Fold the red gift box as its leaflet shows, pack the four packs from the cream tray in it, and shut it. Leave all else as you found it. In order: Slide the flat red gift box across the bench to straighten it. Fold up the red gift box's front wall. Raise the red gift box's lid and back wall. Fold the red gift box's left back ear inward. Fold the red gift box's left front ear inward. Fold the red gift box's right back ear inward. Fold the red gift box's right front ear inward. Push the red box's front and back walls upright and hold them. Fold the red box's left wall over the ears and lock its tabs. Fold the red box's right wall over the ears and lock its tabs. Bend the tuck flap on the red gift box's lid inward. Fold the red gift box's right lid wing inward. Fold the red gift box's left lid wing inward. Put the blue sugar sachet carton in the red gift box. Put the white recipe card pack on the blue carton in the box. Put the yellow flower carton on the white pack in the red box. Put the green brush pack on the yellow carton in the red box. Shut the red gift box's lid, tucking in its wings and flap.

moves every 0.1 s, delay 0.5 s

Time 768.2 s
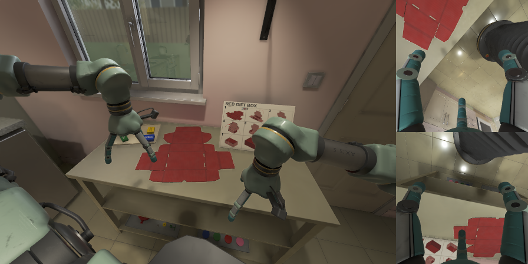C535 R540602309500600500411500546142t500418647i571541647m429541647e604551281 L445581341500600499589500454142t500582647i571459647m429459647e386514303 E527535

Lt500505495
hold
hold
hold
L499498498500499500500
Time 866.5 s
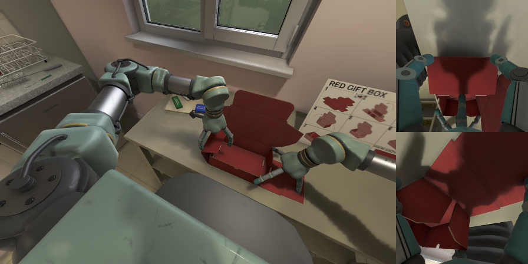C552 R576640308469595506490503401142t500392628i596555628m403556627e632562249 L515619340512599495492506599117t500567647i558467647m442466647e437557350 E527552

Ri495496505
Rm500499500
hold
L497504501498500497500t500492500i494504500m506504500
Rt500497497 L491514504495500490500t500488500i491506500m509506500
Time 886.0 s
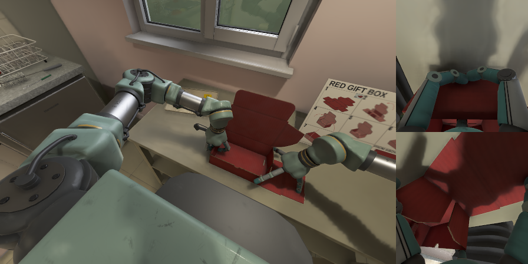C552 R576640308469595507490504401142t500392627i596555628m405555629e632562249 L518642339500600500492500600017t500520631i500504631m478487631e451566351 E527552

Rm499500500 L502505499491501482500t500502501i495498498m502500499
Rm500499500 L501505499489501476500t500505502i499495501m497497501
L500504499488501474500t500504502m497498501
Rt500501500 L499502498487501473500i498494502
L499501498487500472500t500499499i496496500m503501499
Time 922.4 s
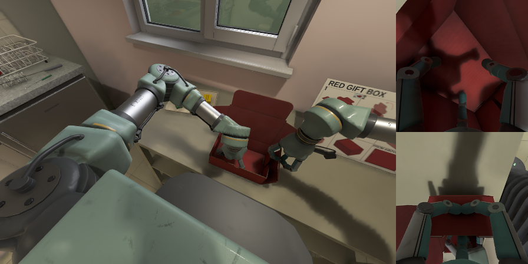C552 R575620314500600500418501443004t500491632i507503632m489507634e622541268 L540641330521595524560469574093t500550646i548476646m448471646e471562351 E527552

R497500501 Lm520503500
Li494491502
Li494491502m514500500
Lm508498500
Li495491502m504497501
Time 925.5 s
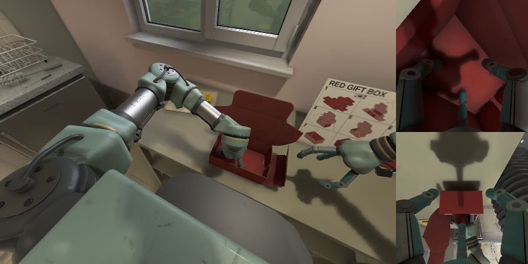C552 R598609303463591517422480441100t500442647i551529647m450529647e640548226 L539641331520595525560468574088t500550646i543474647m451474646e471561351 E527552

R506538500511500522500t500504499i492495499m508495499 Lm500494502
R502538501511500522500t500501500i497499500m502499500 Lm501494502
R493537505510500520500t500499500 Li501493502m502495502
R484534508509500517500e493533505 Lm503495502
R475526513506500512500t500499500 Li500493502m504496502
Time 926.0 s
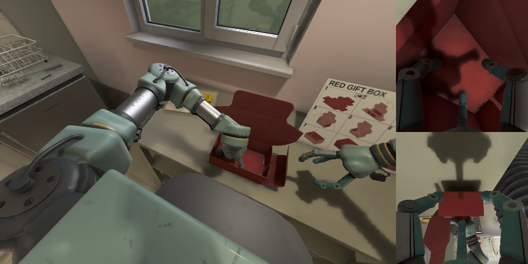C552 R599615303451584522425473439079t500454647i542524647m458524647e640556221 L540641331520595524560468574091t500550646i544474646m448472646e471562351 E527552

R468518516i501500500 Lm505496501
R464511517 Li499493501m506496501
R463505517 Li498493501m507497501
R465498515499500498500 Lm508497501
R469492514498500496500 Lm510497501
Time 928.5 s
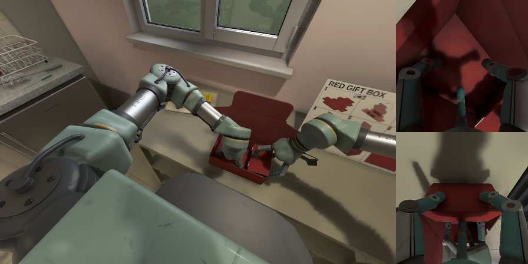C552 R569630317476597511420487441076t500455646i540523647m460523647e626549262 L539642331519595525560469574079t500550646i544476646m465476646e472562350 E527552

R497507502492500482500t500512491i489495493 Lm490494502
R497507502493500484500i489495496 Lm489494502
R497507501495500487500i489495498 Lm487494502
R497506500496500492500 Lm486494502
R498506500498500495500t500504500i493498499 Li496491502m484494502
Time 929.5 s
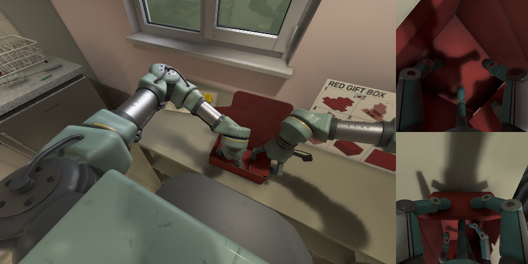C552 R570633317499600501418500443053t500469633i524511634m460522647e617544274 L539642331519595525560469573079t500550646i542475646m463476646e471562350 E527552

Rt500504497i488497495m502499500 Lm478491500
Rt500504497m501500500 Li501490501m477491500
Rt500504496i488497494m503499498 Lm477490500
Rt500504497i488497495m505497497 Li501490502
R498500502t500509495i483494493m510495488 Li501491502
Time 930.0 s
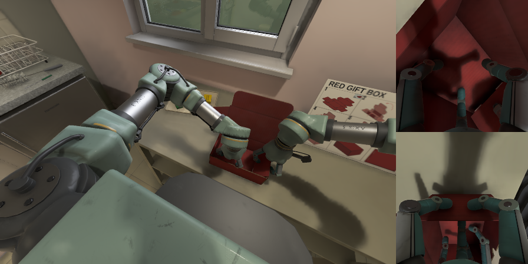C552 R570635317500600500418500443036t500472635i520507630m475514643e616545274 L539642331519595525560469573080t500550646i541475646m462476646e471562350 E527552

R498503502t500509495i483495493m510495488 Li502491502m482489500
R498507502t500509495m507496491 Lm484489500
R498510501t500513495i481495491m509494490 Lm487489500
R498513501t500511497m507494492 Lm489490500
R498515501t500507499i486499495m505495496 Lm492491500
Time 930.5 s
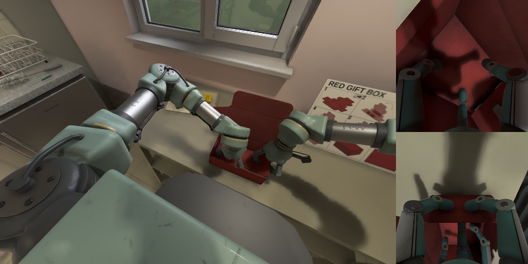C552 R571635316500600500418500443029t500475632i516503630m477513640e616545274 L539641331519595525560468573086t500550646i542474646m453476646e471562350 E527552

R497516502t500502500i491503498m502497499 Li500492501m495492500
R497517502t500500501i495506501m503498499 Lm499493501
R497516501i497507501m502500499 Lm503495501
R497513501t500499501i497507502m501501500 Lm507496501
R497511500t500498501i498507502m500501500 Lm509497501
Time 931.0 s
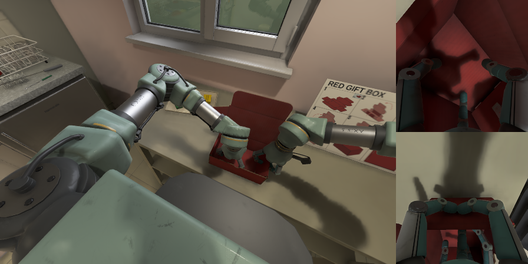C552 R571638317500600501418501443017t500483630i507495627m478512631e617547274 L539641331520595525560468574093t500550646i545474647m445473646e471562351 E527552

Rm500500501 Li498492502m512498502
Rm500500501 Lm514498502
Rt500499501i497506502 Li497492502m516499502
Li496492502m519499502
Rt500499501i498506502 Lm521500501
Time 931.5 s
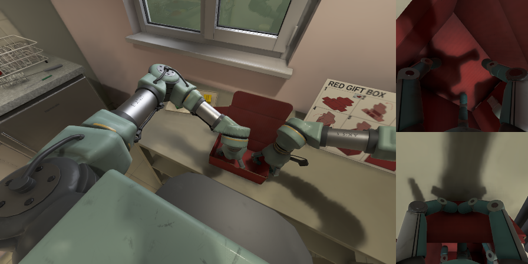C552 R572642317500600501418500443022t500481631i509497629m476514631e616550274 L540641331520595524560468574095t500550646i546474646m443472646e471562351 E527552

Rm501500500 Lm523501501
Rm501499500 Li494492501m524501500
Rt500504497i492502496m507496497 Lm522500500
Rt500509494i485498490m514492493 Li493492501
Rt500513492i480495484m520489488 Lm514498500
Lm510498500
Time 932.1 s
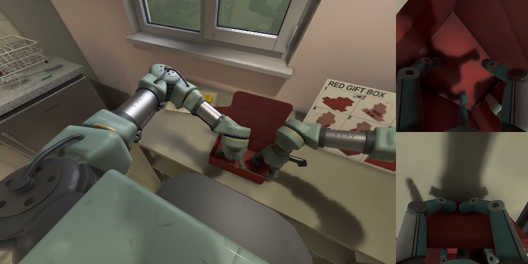C552 R571643317500600501418500443024t500480632i510498631m474515632e616550275 L540641331520595524560468574092t500550646i547474647m448472646e471562351 E527552

R497499501t500511495i481496486m519490489 Li493492502m506497501
R497498502 Lm503496501
R496497501t500511494i481495485m515492491 Lm500495502
Rt500511494i480494484m515492491 Li493491502m497494502
Rt500512493i480495486m516492490 Lm494494502
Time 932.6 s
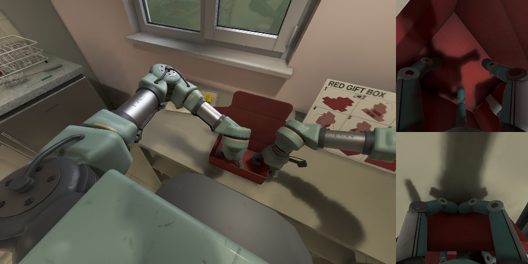C552 R572643316500600500418500443016t500485629i506497628m478512631e616551274 L539642331519595525560469574080t500550646i545475646m465476646e472562350 E527552

Ri480495485m517491489 Lm492493502
Rt500513493i480495484 Lm490493502
Rt500513492i479495483 Lm489493502
Rm517491488 Lm487492502
Ri479494483 Lm485492502
Lm483492502
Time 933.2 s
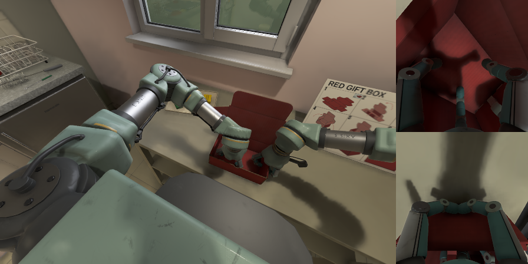C552 R572643316500600500418500443012t500486631i506496631m482511632e616550274 L539642331518595526560468574078t500550646i544475646m467476646e472562350 E527552

R496498501t500513491i478494482 Lm481492502
Lm480492501
R497498501m517490488 Li497491501m478491501
Rt500514491 Lm477491501
Rm518490487 Li498491501m477490500
Ri478493481 Li499491501m477490500
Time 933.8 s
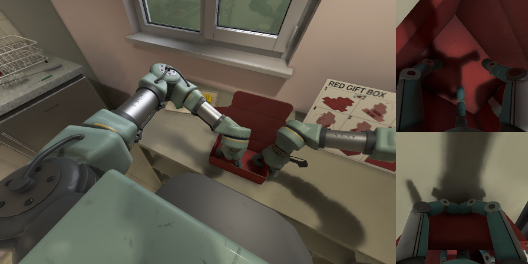C552 R572643316501600500418501443011t500487631i505496631m482511632e616550274 L539642331518595526560469574078t500550646i542475647m465476646e472562350 E527552

R496498501 Li499491502m478490500
Li500492502m479490500
Ri477493480 Lm481489500
Li501492502m483489500
Rt500513491i480492482m516491488
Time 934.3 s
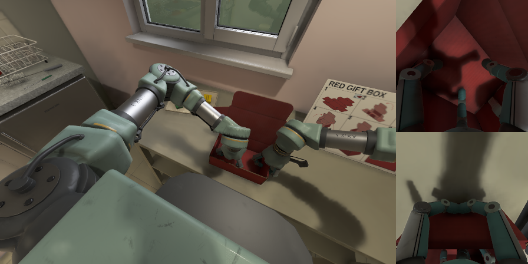C552 R572643316501600500418501443010t500487632i505497632m483511633e617550274 L539642331519595525560469574082t500550646i541474646m458476646e471562350 E527552

R497499501t500506497i490497493m508496496 Li501492502m487489500
Rt500499500i499500500m499500500 Lm490490501
R497500501t500498500i501501500m498501500 Lm493491501
R498501501t500497500i502502500m498502500 Li500493501m496492501
Rt500497499i503503499m498502499 Lm499493501
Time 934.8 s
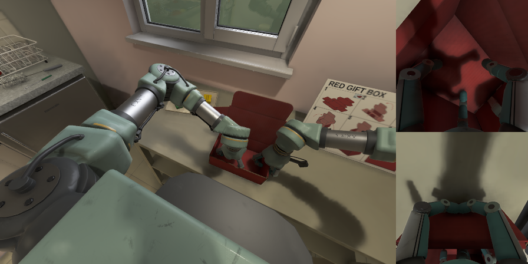C552 R572643316501600500418501443010t500487632i505497632m483510633e617550274 L539641331520595525560468574088t500550646i543474647m450475646e471562350 E527552

Rt500494500i510509500m496503499 Lm501493501
R499501500t500494500i514512500m496502499 Lm503493501
Rt500495500i513513500m497501500 Lm504494501
Ri505508500m498500500 Li500493502m506494501
Rt500503500i497502500m501499500 Lm508495501
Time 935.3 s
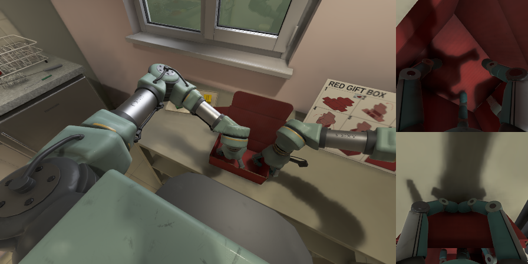C552 R572643316500600500418500443017t500483632i508497632m480513633e617550274 L540641331520595524560468574091t500550646i544474647m447473647e471562350 E527552

Rt500508498i489496497m507495497 Lm509495501
Rt500513494i484491491m515491492 Lm511495501
Rt500512493i484491490m516491490 Li498493501m512495500
R500499500t500507496i491496495m510494494 Lm513496500
Rt500505499i495501500m508495496 Li496493501m514496500
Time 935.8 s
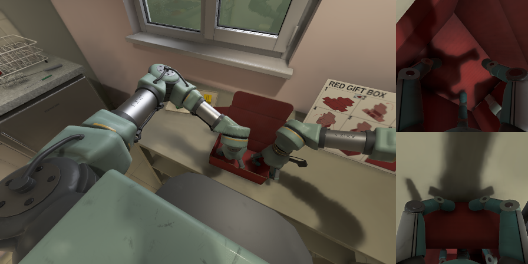C552 R572643316500600500418500442033t500478632i520511632m475515632e617550274 L540641331520595524560468574091t500550646i545474647m448473647e471562350 E527552

Rt500502500i498503502m507496496 Lm515497501
Rt500501500i500505503m505497497 Li494494502m516497501
Rt500499500i502506503m503497498 Lm516498501
Rt500498501i503506503m501498499 Li494493502
Rt500498501m500499499 Li493493502m513498501
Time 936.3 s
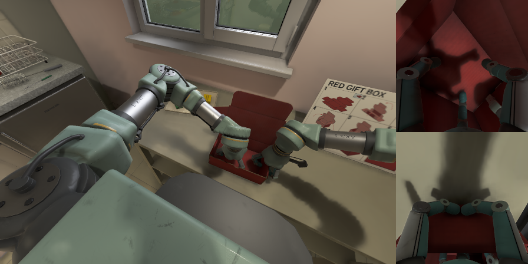C552 R572643316500600500418500443014t500487629i509502627m481511631e616551274 L540641330520595524560469574091t500550646i547474646m450473646e471562350 E527552

Rm502498498 Lm511499501
Rt500503498i494499497m507495495 Li493493502m509499502
Rt500507496i489496493m512493492
Rt500508496i488495492m513492492 Li493492502m504498502
Rt500508495i487495491m514492491 Lm502497502
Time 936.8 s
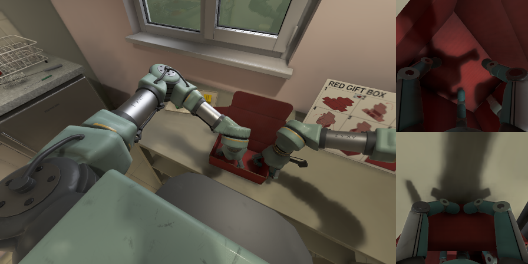C552 R572643316500600500418500443019t500485631i512507631m479511632e617551274 L540641330520595524560469574085t500550646i546475646m459473646e471562350 E527552

R498498501t500508495i488497492m515492490 Lm499497502
R498497501t500508495m515491489 Lm497497502
Rt500510494i487498493m517490488 Li493491501m496496502
R497496501t500511494i487498493 Lm494496502
R497496501t500511494i486498493m518489487 Lm493495502
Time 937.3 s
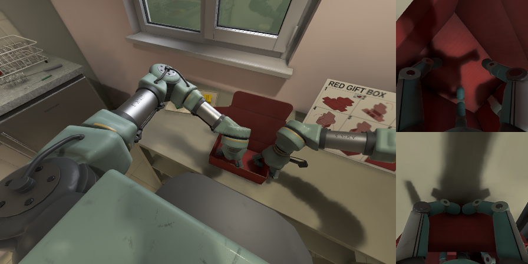C552 R572643316500600500418500443012t500488630i509503629m482510630e617551274 L539641331519595525560469574080t500550646i545475647m464475646e471562350 E527552

Rt500512493i486498492m518489486 Lm491495502
Ri485498491m519488485 Lm490495502
Rt500513492i484497490m519488484 Lm488495502
Li495491501m487495501
Lm486494501
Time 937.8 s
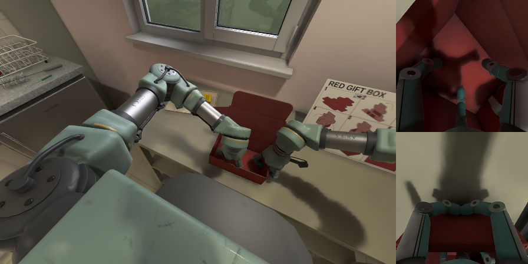C552 R572643316500600500418500443008t500490631i507502629m483509632e617550274 L539641331519595525560469574080t500550646i543475647m464476646e471562350 E527552

R497498501500499501500i485498490m517488485 Lm485494501
R498501500503499507500t500509494i488500493m514490488 Li496491501m484494501
R500504500507499515500t500507495i490502495m512491490 Li497491501m483494501
R500505499510499522500t500506496i492503497m511491491 Lm482493501
R500505499512500526500t500505497i493504498m510492492 Li498491501m482493501
R500504499512500527500i494498496m510495494e529531451 Li499491501m481493501
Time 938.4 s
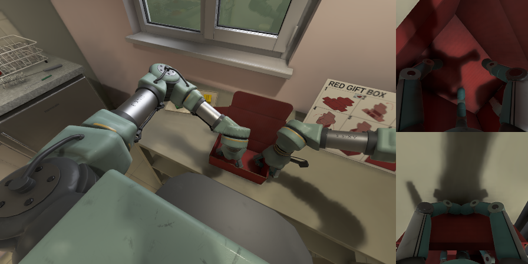C552 R573643316501600500418500443007t500491632i506502631m484509633e617550274 L539642331519595525560469574080t500550646i542475646m462476646e471562350 E527552

R499503499513500528500m510495494e525532451 Lm480492501
R499503500513500528500t500504498i495499497m510495494 Li500491502m479492501
R499504500513500527500
R500506500511500521500 Li499491502m483491501
R499509500i496499498 Li499491502m486490500
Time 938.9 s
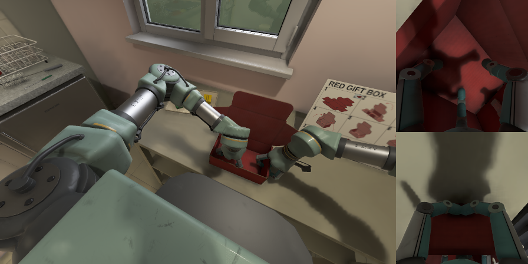C552 R573644316476597511420487442007t500491630i506502630m482509633e627558260 L539642331519595525560468573081t500550646i542475646m460476646e471562351 E527552

R499512500 Li499491502
R499515500501500503500t500503500m511494492 Lm490491500
R499518500 Lm494492501
R498520500 Li500491502m497493501
R498522499 Lm501495501
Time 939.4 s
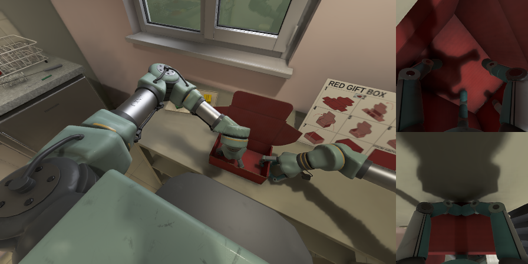C552 R572644316449582524426472438009t500492629i506503629m480511635e633568245 L539641331520595525560468573088t500550646i543474646m450476647e471562351 E527552

R498523498 Li499491501m504496501
R498523498 Lm506496501
Lm508497501
Lm510497501
Li497490501m512497501
